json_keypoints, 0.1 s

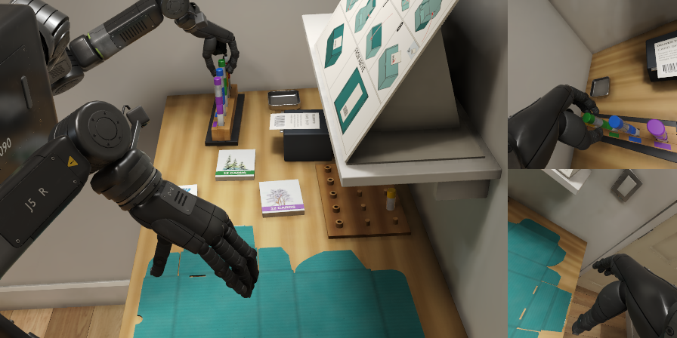R 406 -199 262, 0 0 -100, 100 0 0, 96, tips 15 -12 123, 21 106 124, 4 106 125, -13 107 122, -28 104 102. L 240 661 146, 0 0 -100, -75 -66 0, 24, tips 15 -27 124, 24 -66 126, 7 -66 125, -10 -40 65, -21 -39 57. Base. Camera 598 -794 807, -17 83 -54, 99 17 -5
{"right": {"points": [405.6, -199.3, 382.1, 348.1, -199.1, 261.8, 464.1, -199.2, 262.3], "thumb": [14.9, -12.1, 123.1], "index": [21.1, 105.7, 124.2], "middle": [3.9, 106.3, 125.3], "ring": [-12.5, 106.7, 121.6], "little": [-28.1, 104.4, 102.2]}, "left": {"points": [239.4, 661.6, 266.1, 223.1, 646.9, 146.1, 255.9, 676.0, 146.1], "thumb": [14.9, -27.5, 124.3], "index": [23.8, -66.2, 125.6], "middle": [6.6, -66.4, 125.3], "ring": [-9.6, -40.5, 65.0], "little": [-21.1, -38.9, 57.4]}, "base": [0.0, 0.0, 0.000]}

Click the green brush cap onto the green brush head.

{"right": {"points": [405.8, -199.5, 381.9, 348.4, -199.2, 261.7, 464.4, -199.3, 262.2]}, "left": {"points": [239.2, 661.3, 270.0, 222.7, 646.4, 150.0, 255.9, 675.8, 150.0], "thumb": [15.1, -27.4, 124.3], "index": [23.7, -66.2, 125.6], "middle": [5.9, -65.9, 125.5], "ring": [-9.6, -40.4, 66.0], "little": [-21.1, -38.9, 59.4]}, "base": [0.0, 0.1, 0.000]}
